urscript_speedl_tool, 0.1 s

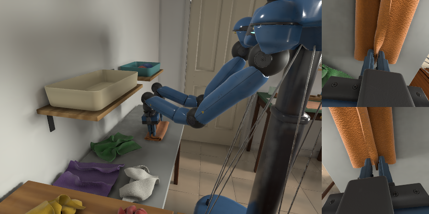R 4 539 1197, 10 99 -7, -97 12 22, 18. L -37 540 987, 12 99 3, 97 -11 -22, 11. Base. Camera 577, 1 35 94, 100 -2 0

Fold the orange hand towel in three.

speedl(in_tool([0.001, 0.008, -0.001, -0.06, 0.01, 0.00]), a=5) # right
rq_move(194) # right
speedl(in_tool([0.001, -0.003, -0.003, 0.09, -0.01, 0.00]), a=5) # left
rq_move(194) # left
set_base([0.000, 0.000, 0.00])
